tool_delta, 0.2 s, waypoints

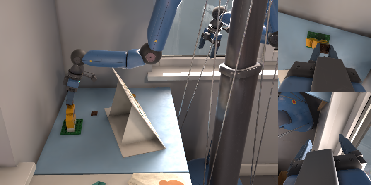R 370 577 1580, -17 97 17, -45 -23 86, 94. L -336 694 1245, -29 96 -2, -8 0 100, 31. Base. Camera 1570, 0 47 88, 100 1 0

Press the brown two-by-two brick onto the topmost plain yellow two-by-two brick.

R500500500 L497499505500500500490 B500500500
